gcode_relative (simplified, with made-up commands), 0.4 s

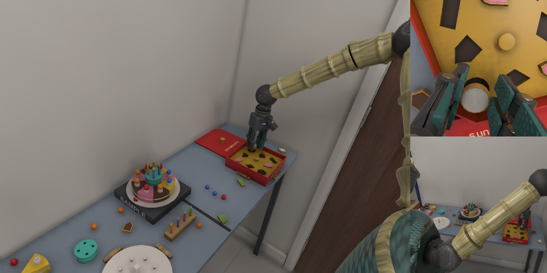R 658 -549 70, 0 0 -100, 50 87 0, 34. Base. Camera 224 387 714, 51 -67 -53, -75 -65 10

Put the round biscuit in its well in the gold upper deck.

G91 G1 X1.0 Y0.1 Z-10.4 A0.0 B-0.7 C-0.5 S0.0
